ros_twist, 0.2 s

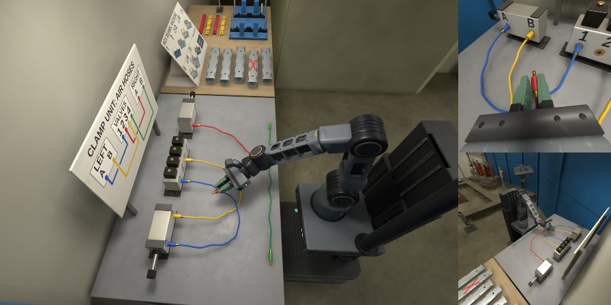R 527 34 99, 78 45 -44, 53 -84 9, 14. Base. Camera 467 439 924, 4 -57 -82, -100 -4 -2

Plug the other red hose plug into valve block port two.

twist: {linear: {x: 0.091, y: -0.103, z: -0.006}, angular: {x: 0.17, y: 0.11, z: -0.68}}
gripper: {position: 0.000}
cmd_vel: {linear: {x: 0.000, y: 0.000}, angular: {z: 0.00}}
